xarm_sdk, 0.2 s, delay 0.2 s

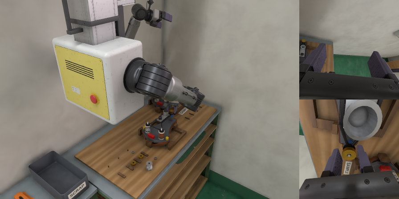R 554 8 152, 0 0 -100, -35 94 0, 36. L 624 128 691, 82 -42 -39, -20 -85 49, 94. Base. Camera -518 -653 972, 68 53 -51, 61 -79 -1
right.set_servo_cartesian([553.8, 8.0, 151.9, -180.0, 0.0, -159.7])
right.set_gripper_position(324)
left.set_servo_cartesian([623.9, 128.3, 690.7, 128.1, -51.3, 31.4])
left.set_gripper_position(850)
base.move(0.0, 0.0, 0.0)

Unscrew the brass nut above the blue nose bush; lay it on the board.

right.set_servo_cartesian([553.1, 7.6, 151.6, -180.0, -0.1, -211.6])
left.set_servo_cartesian([623.8, 128.3, 690.7, 128.1, -51.3, 31.4])
